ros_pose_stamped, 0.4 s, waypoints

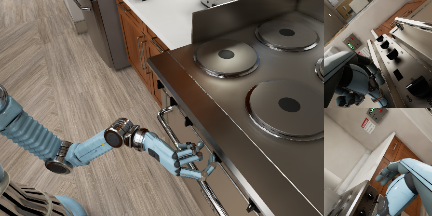R 596 -123 969, 37 93 -4, 93 -37 -7, 108, tips 16 23 126, 25 155 127, 7 155 127, -11 156 122, -28 156 103. L 686 285 886, 71 70 -1, -70 71 0, 34, tips 16 -64 127, 26 -114 127, 7 -115 127, -9 -63 72, -20 -61 63. Camera 720 -62 1431, -26 63 -73, 94 32 -6
right_pose: {position: {x: 0.5965, y: -0.1232, z: 0.9688}, orientation: {x: -0.611, y: -0.385, z: -0.559, w: 0.408}}
right_gripper: {position: 0.1080}
right_thumb: {thumb_x: 0.0161, thumb_y: 0.0228, thumb_z: 0.1263}
right_index: {index_x: 0.0249, index_y: 0.1553, index_z: 0.1273}
right_middle: {middle_x: 0.0065, middle_y: 0.1551, middle_z: 0.1273}
right_ring: {ring_x: -0.0114, ring_y: 0.1558, ring_z: 0.1225}
right_little: {little_x: -0.0280, little_y: 0.1559, little_z: 0.1030}
left_pose: {position: {x: 0.6862, y: 0.2854, z: 0.8858}, orientation: {x: -0.267, y: 0.657, z: 0.268, w: 0.652}}
left_gripper: {position: 0.0343}
left_thumb: {thumb_x: 0.0163, thumb_y: -0.0637, thumb_z: 0.1272}
left_index: {index_x: 0.0255, index_y: -0.1145, index_z: 0.1271}
left_middle: {middle_x: 0.0069, middle_y: -0.1146, middle_z: 0.1270}
left_ring: {ring_x: -0.0091, ring_y: -0.0631, ring_z: 0.0720}
left_little: {little_x: -0.0205, little_y: -0.0610, little_z: 0.0626}

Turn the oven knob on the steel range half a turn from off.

right_pose: {position: {x: 0.5968, y: -0.1232, z: 0.9301}, orientation: {x: -0.610, y: -0.385, z: -0.560, w: 0.407}}
left_pose: {position: {x: 0.6865, y: 0.2854, z: 0.8466}, orientation: {x: -0.269, y: 0.656, z: 0.269, w: 0.652}}
left_gripper: {position: 0.0344}
left_thumb: {thumb_x: 0.0163, thumb_y: -0.0637, thumb_z: 0.1263}
left_index: {index_x: 0.0258, index_y: -0.1142, index_z: 0.1274}
left_middle: {middle_x: 0.0064, middle_y: -0.1142, middle_z: 0.1271}
left_ring: {ring_x: -0.0092, ring_y: -0.0631, ring_z: 0.0718}
left_little: {little_x: -0.0203, little_y: -0.0609, little_z: 0.0633}
